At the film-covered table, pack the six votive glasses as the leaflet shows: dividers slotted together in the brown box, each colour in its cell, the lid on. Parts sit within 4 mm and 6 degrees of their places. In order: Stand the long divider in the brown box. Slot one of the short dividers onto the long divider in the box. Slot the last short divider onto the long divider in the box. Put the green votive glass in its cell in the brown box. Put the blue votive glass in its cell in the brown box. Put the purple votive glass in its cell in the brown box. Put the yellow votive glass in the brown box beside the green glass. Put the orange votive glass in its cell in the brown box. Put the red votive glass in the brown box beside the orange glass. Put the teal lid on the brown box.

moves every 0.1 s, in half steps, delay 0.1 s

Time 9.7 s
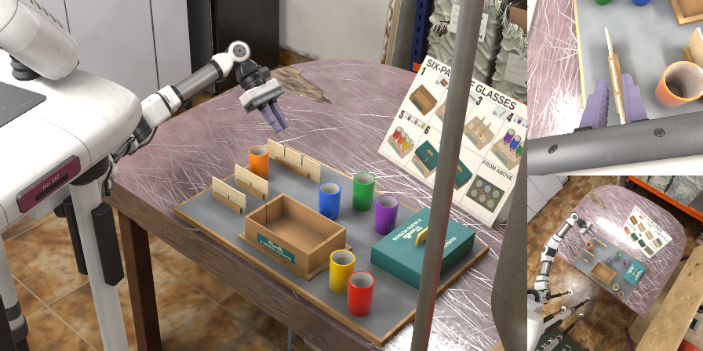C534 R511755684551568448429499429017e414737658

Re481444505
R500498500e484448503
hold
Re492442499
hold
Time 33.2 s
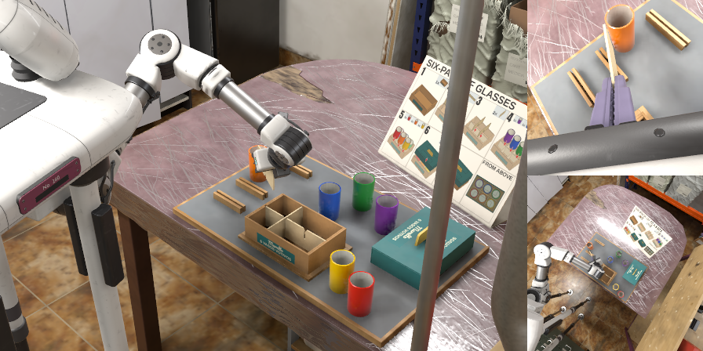C534 R501751633481567571597499526002e442678637

R524500449500540500500e507518507
R524500449500540500500
R523500447500538500500
R523500447500538500500e510510500
R523502447500540500500e512526510
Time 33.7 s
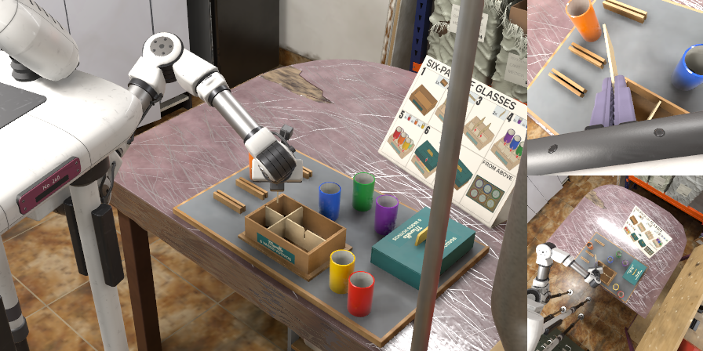C534 R507750620506568573600499492002e444680638

R523502447500540500500e510522508
R525500447500540498500
R525500445500540498500
R525500445500540500500e509514503
R523500445500540500500e512532510
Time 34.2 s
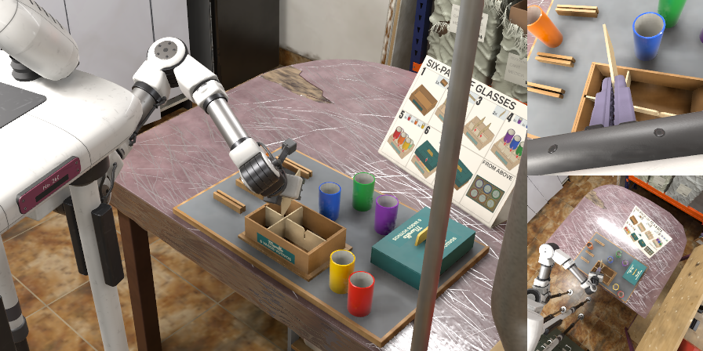C534 R513751606532567567591499458002e446683638

R523502445500538500500e512528508
R521502448500536500500e509514503
R518506452500534500500e506506499
R513516467500524500500
R507522481500514500500
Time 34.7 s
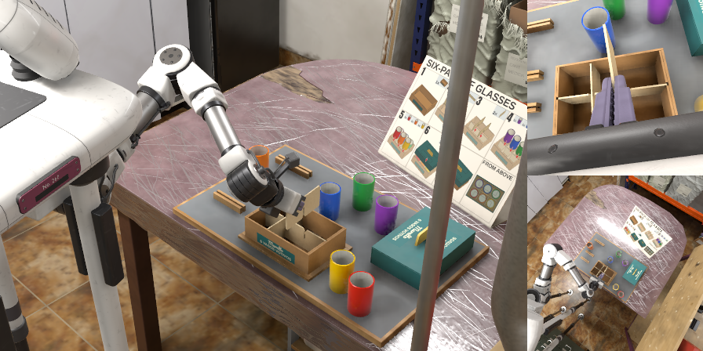C534 R518751593551567554573500432002e449688639

R505518491498506500500
R501506496
R500500500500500500500
hold
hold
